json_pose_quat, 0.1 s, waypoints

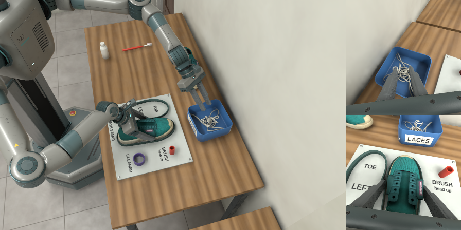R 654 -124 42, 49 31 -81, 52 -85 -1, 104. L 888 12 126, 58 -28 -77, -44 -90 0, 32. Base. Camera 919 -734 1114, -13 55 -83, 97 25 1
{"right": {"position": [0.654, -0.124, 0.042], "rotation": [0.088, -0.916, -0.257, -0.293], "gripper": 0.104}, "left": {"position": [0.888, 0.012, 0.126], "rotation": [0.078, 0.916, -0.210, 0.332], "gripper": 0.032}, "base": [0.000, 0.000, 0.000]}

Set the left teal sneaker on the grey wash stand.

{"right": {"position": [0.651, -0.127, 0.065], "rotation": [0.082, -0.917, -0.255, -0.295]}, "left": {"position": [0.879, 0.033, 0.124], "rotation": [0.074, 0.916, -0.208, 0.334], "gripper": 0.072}, "base": [0.000, 0.001, -0.001]}
